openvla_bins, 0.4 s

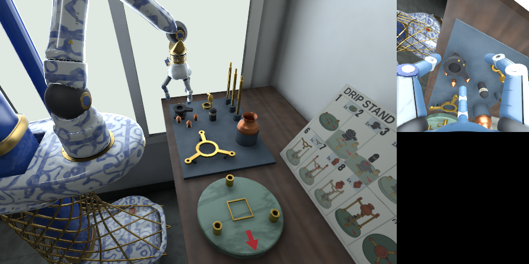R -72 -153 926, 1 76 64, 99 -8 8, 92, tips 0 -54 147, 47 27 147, -47 27 147. Base. Camera 574, -1 -77 -64

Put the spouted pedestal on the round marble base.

124 142 116 128 130 130 166 128 128 128 128 128 128 128 128 128 128 128 128
